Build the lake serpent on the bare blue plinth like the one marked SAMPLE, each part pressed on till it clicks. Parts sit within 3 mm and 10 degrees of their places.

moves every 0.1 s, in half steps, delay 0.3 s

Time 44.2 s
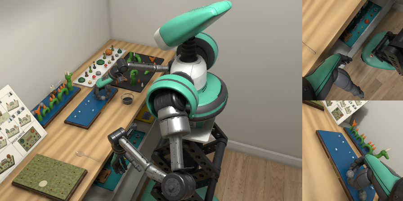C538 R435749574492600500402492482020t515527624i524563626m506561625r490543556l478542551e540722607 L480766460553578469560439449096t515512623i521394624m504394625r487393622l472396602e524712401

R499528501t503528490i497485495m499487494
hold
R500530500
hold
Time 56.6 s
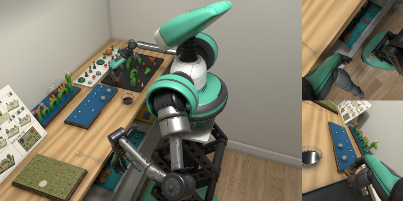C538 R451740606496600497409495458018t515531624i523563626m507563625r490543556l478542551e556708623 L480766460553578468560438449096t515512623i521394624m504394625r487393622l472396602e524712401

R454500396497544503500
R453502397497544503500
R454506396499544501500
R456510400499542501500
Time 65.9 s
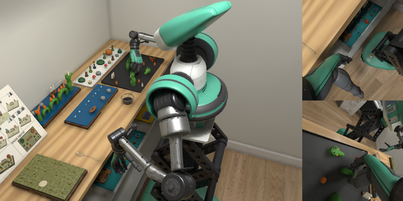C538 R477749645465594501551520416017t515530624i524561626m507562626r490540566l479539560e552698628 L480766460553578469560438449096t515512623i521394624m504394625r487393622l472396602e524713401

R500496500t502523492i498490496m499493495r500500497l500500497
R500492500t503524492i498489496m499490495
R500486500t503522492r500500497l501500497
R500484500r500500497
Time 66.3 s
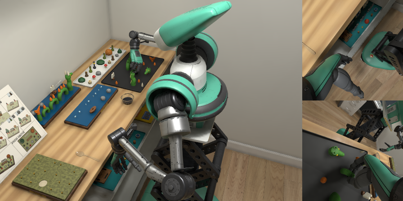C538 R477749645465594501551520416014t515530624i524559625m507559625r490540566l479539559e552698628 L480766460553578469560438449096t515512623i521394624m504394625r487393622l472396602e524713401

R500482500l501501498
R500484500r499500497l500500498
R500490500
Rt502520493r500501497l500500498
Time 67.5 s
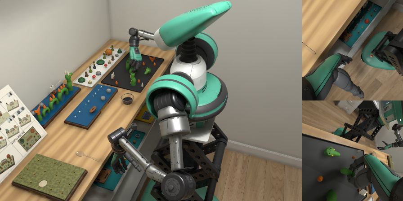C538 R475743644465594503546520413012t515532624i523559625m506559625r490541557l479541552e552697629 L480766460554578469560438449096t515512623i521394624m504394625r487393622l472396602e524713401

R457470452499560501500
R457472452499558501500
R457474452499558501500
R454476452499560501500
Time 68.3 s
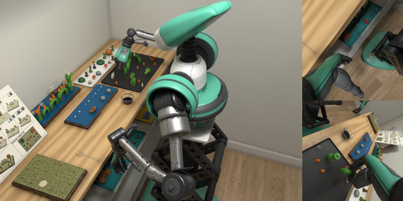C538 R459733627477594526473519406012t515532624i523559625m506559625r490542556l478542551e554699628 L480766460553578468560438449096t515512623i521394624m504394625r487393622l472396602e524713401

R454508455500560503500
R454512455500560503500
R454512455501558501500
R454512455501558501500
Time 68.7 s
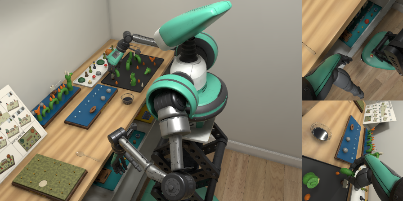C538 R450731617489594533434518427012t515532624i523559625m506559625r490542556l478542551e548703626 L480766460553578468560438449096t515512623i521394624m504394625r487393622l472396602e524713401

R453514456501560501500
R453514456501560501500
R454514455501560501500
R456514456501560501500
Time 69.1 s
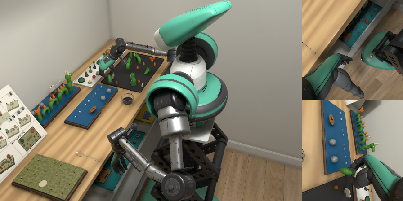C538 R439734606505594534407517468012t515532624i523559625m506559625r490542556l478542551e537708619 L480766460553578468560438449096t515512623i521394624m504394625r487393622l472396602e524713401

R460514461503554500500
R466512466501546499500
R476510476503534500500
R486506486503520500500
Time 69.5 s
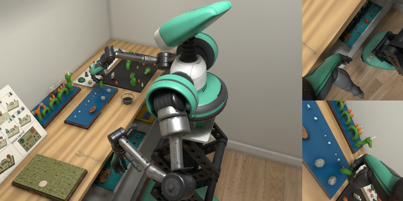C538 R430737596518594529402515513012t515532624i523559625m506559625r490542556l478542551e521712607 L480766460553578468560438449096t515512623i521394624m504394625r487393622l472396602e524713401

R496504493500508500500
R499500499500502500500
R500500500
hold
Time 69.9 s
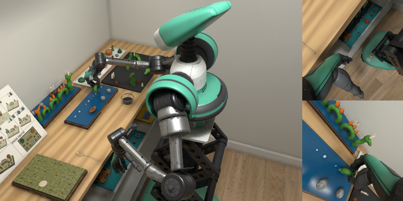C538 R424739591526594524409515538012t515532624i523559625m506559625r490542556l478542551e512711598 L480766460553578468560438449096t515512623i521394624m504394625r487393622l472396602e524713401

hold
R501506501
R501512501
R500516500
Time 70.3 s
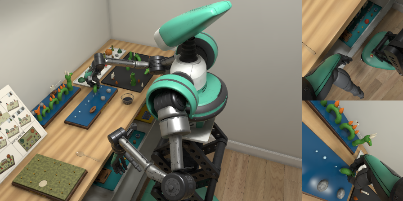C538 R424739590526594524409515539012t515532624i523559625m506559625r490542556l478542551e512711598 L480766460553578469560438449096t515512623i521394624m504394625r487393622l472396602e524713401

R500516500500500497500
R500516500
R500514500500500500500
R501512501
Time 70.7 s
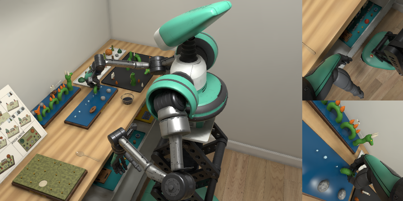C538 R424742590526594524409515539012t515532624i523559625m506559625r490542556l478542551e512712598 L480766460553578469560438449096t515512623i521394624m504394625r487393622l472396602e524713401

R501510501
R500510500
R500510500
hold
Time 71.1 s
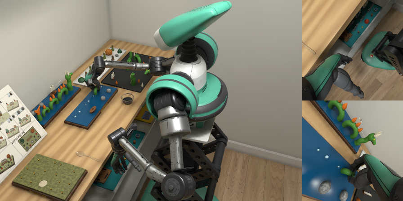C538 R424744590526593524409516539012t515532624i523559625m506559625r490542556l478542551e512712597 L480766460553578469560439449096t515512623i521394624m504394625r487393622l472396602e524712401

hold
R501504501
R501496501
R500494500
hold
R500494500
hold
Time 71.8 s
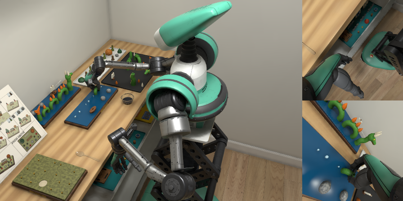C538 R424744590527593524409516539012t515532624i523559625m506559625r490542556l478542551e512712597 L480766460554578469560438449096t515512623i521394624m504394625r487393622l472396602e524713401

hold
R500498500t500511497i499494498m500495498
R500500500t500501500i499500500m500499500
Rt500499500i500501500m500501500
Rt500499500i500502500m500502500
Rt500499500i500502500m500502500
Rt500498500i500503500m500503500
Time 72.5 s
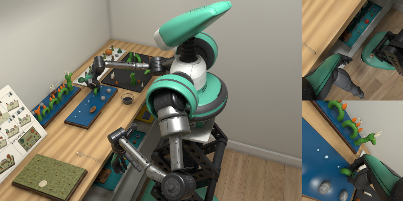C538 R424744590527593524409516539014t515531624i523560626m506560625r490542556l478542551e512712597 L480766460553578469560439449096t515512623i521394624m504394625r487393622l472396602e524713401

Rt500497500
R500498500i500502500m500502500
R500492500t501500500i500502500m500502500r500498503l500499501
R501480501t500501500r500498506l501498505
R503462503t500501500r500499505l500499504
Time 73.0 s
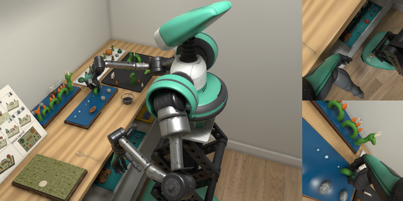C538 R424744590527593524409516539021t515528624i523564626m506564625r490542556l478542551e512712597 L480766460554578469560438449096t515512623i521394624m504394625r487393622l472396602e524713401

R506450508500498500500r500500503l500499503
R514446523501492501500r500500502l501498503
R526452542500486503500t500497500i501503500m500503500r500500502l501499503
R541468566501480504500t500495500i501505500m500505500r500500502
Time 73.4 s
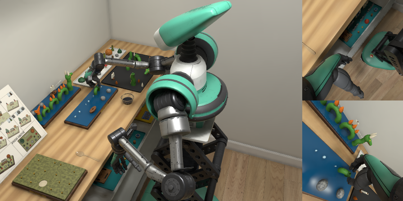C538 R424738591526593524409516539022t515528624i523565626m506565625r490540562l478540555e512711598 L480766460554578469560438449096t515512623i521394624m504394625r487393622l472396602e524713401

R551482585500476506500m500505500r500500502e577498570
R559490594500472506500r500500502l500500501
R561494597500472506500l500500501
R560496596500472506500l500500501
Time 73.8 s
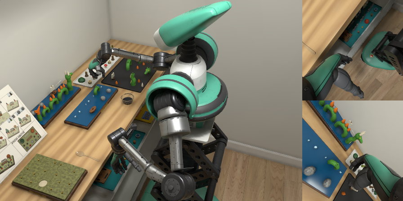C538 R429730600522594527405513530028t515525624i524568626m506568625r490540564l479539558e518710606 L480766460554578469560438449096t515512623i521394624m504394625r487393622l472396602e524713401

R559498597500470506500
R560502599499470507500
R560504599497472506500
R560506599497472506500
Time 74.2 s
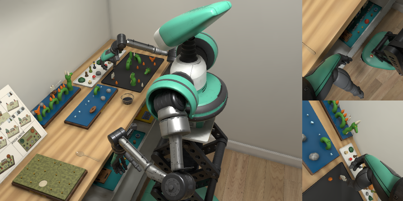C538 R443728623510594531401508506032t515523624i524570626m506571625r490540566l479539559e539708620 L480766460554578469560439449096t515512623i521394624m504394625r487393622l472396602e525713401

R559506600497470506500
R557506599497470506500
R557506599499472507500
R559510597497472506500
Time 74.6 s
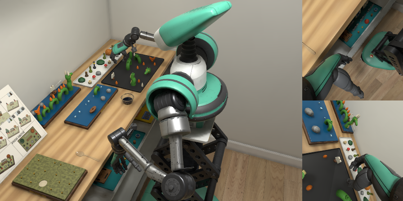C538 R456730645498595531401504483033t515523624i524570626m506571625r490540566l479539559e560700628 L480766460554578469560439449096t515512623i521394624m504394625r487393622l472396602e525713401

R559514597497470506500
R556522597497470506500
R553530592497474503500
R544532575499478501500
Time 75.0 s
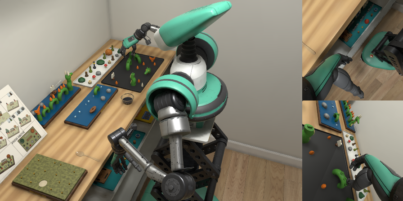C538 R469731667487595527407498462033t515523624i524570626m506571625r490540566l479539559e571693630 L480766460554578469560439449096t515512623i521394624m504394625r487393622l472396602e525713401

R533534555499482501500
R519526530500490500500
R507518513501496499500
hold
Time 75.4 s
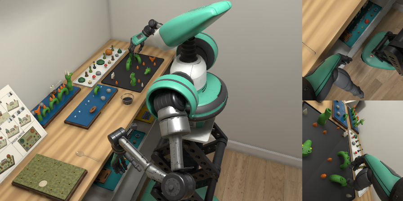C538 R479738684479595522416494446033t515523624i524570626m506571625r490540566l479539559e565696629 L480766460553578469560439449096t515512623i521394624m504394625r487393622l472396602e525713401

R501502501
hold
R501500499500500500500
hold
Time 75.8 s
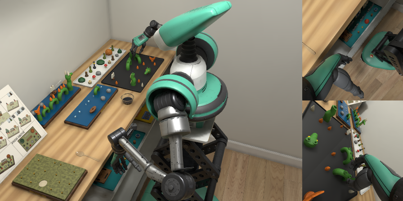C538 R481741687479595521418494443033t515523624i524570626m506571625r490540566l479539559e561696629 L480766460553578469560439449096t515512623i521394624m504394625r487393622l472396602e524713401

hold
R500504500
R500512500
R500522500
R500526500
